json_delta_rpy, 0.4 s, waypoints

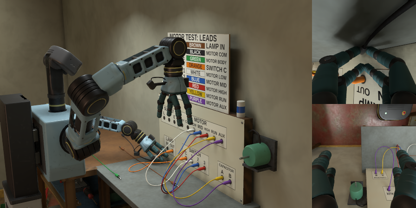R 320 -419 383, 0 0 -100, 0 100 0, 112, tips 19 -66 131, 19 66 131, -19 66 131, -19 -66 131. L 587 157 27, 56 -52 -64, 68 73 0, 8, tips 19 11 130, 19 -13 130, -19 -5 131, -19 6 130. Base. Camera -314 -1515 691, 45 87 -20, 88 -47 -3

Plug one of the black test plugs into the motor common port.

{"right": {"position": {"x": 0.3, "y": 0.6, "z": 0.2}, "index": {"index_x": 0.0, "index_y": -0.1, "index_z": 0.0}, "middle": {"middle_x": 0.0, "middle_y": -0.1, "middle_z": 0.0}, "ring": {"ring_x": 0.0, "ring_y": 0.1, "ring_z": 0.0}}, "left": {"position": {"x": -5.0, "y": 6.0, "z": 12.2}, "rotation": {"roll": 0.0, "pitch": -0.1, "yaw": -0.5}, "grip": 0.00, "thumb": {"thumb_x": -0.2, "thumb_y": -7.1, "thumb_z": -2.9}, "index": {"index_x": 0.0, "index_y": 13.9, "index_z": -5.8}, "middle": {"middle_x": 0.0, "middle_y": 12.3, "middle_z": -6.3}, "ring": {"ring_x": 0.0, "ring_y": -12.2, "ring_z": -6.7}}, "base": {"forward": 0.1, "left": 0.9, "turn_left": 0.0}}
